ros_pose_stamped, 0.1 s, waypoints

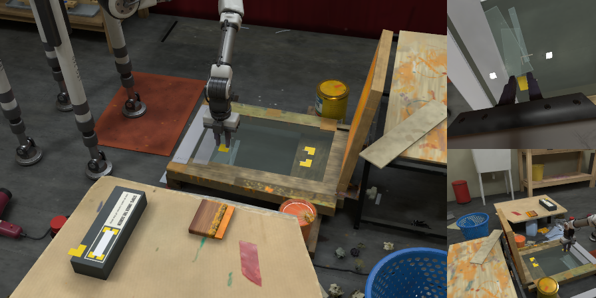R 548 -52 112, 0 0 -100, 100 -5 0, 23. Base. Camera 958 -1358 1359, -22 70 -68, 97 25 -5
pose: {position: {x: 0.5482, y: -0.0516, z: 0.1121}, orientation: {x: 0.725, y: 0.688, z: 0.002, w: 0.001}}
gripper: {position: 0.0228}
base: {forward: 0.0000, left: 0.0000, turn_left: 0.000}

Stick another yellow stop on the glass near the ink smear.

pose: {position: {x: 0.5518, y: -0.0622, z: 0.1202}, orientation: {x: 0.728, y: 0.685, z: 0.003, w: 0.001}}
gripper: {position: 0.0188}
base: {forward: 0.0002, left: -0.0001, turn_left: 0.000}
